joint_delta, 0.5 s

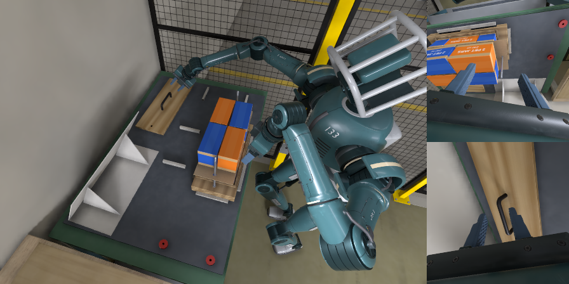R joints 99 55 -118 62 -103 45 -43, 643 -533 123, 53 -29 -79, -70 38 -61, 40. L joints 118 41 -77 111 -68 95 -146, 384 102 376, 23 -21 -95, 68 74 0, 78. Torso joints 368. Base. Camera 557 521 985, -7 -60 -79, -100 10 1

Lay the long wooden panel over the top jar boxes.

R501502500502499499501500 L500500500500500501500500 B499492537
